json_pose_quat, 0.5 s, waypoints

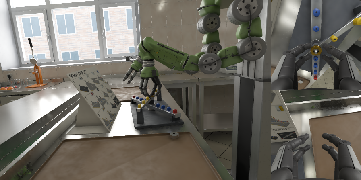R 628 -199 149, 61 -6 -79, -10 -100 0, 35, tips 18 -25 147, 18 25 147, -18 26 147, -18 -25 147. L 488 79 105, 0 0 -100, -86 -51 0, 29, tips 19 25 147, 18 -20 146, -18 -23 146, -18 26 147. Base. Camera 537 1016 327, 3 -98 -20, -100 -2 -7
{"right": {"position": [0.628, -0.199, 0.149], "rotation": [0.014, 0.946, -0.047, 0.321], "gripper": 0.035, "thumb": [0.018, -0.025, 0.147], "index": [0.018, 0.025, 0.147], "middle": [-0.018, 0.026, 0.147], "ring": [-0.018, -0.025, 0.147]}, "left": {"position": [0.488, 0.079, 0.105], "rotation": [0.000, -0.868, 0.497, 0.003], "gripper": 0.029, "thumb": [0.019, 0.025, 0.147], "index": [0.018, -0.020, 0.146], "middle": [-0.018, -0.023, 0.146], "ring": [-0.018, 0.026, 0.147]}, "base": [0.000, 0.000, 0.000]}

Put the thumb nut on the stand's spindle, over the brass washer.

{"right": {"rotation": [0.014, 0.946, -0.047, 0.322], "gripper": 0.034, "thumb": [0.018, -0.026, 0.147], "index": [0.018, 0.026, 0.147]}, "left": {"position": [0.490, 0.085, 0.124], "rotation": [0.000, -0.866, 0.501, 0.003], "gripper": 0.043, "thumb": [0.018, 0.030, 0.147], "index": [0.018, -0.030, 0.147], "middle": [-0.018, -0.030, 0.147], "ring": [-0.018, 0.030, 0.147]}}
